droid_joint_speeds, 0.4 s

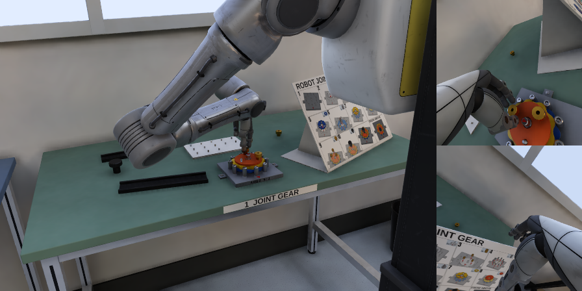R joints 46 89 -37 114 -108 66 -137, 559 -358 354, 0 0 -100, 100 0 0, 104, tips 9 -10 133, 25 112 135, 7 113 135, -11 113 131. L joints 25 42 -56 120 22 -65 40, 530 118 79, -2 0 -100, -84 54 1, 25, tips 15 -30 134, 26 -71 135, 7 -72 135, -11 -43 71. Torso joints 881. Base. Camera -458 552 514, 88 -30 -37, -35 -94 -5

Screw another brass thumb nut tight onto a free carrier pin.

[0.00, 0.00, 0.00, 0.00, 0.00, 0.01, 0.00, 0.00, 0.000, 0.000, 0.000, 0.000, 0.000, 0.000, 0.000, 0.000, 0.000, 0.000, 0.000, 0.000, -0.20, -0.84, 0.18, -0.29, -1.11, -1.38, 1.38, 0.76, 0.000, 0.000, 0.000, 0.000, 0.000, 0.000, 0.000, 0.000, 0.000, 0.000, 0.000, 0.000, 0.000, 0.000, 0.000, 0.000]
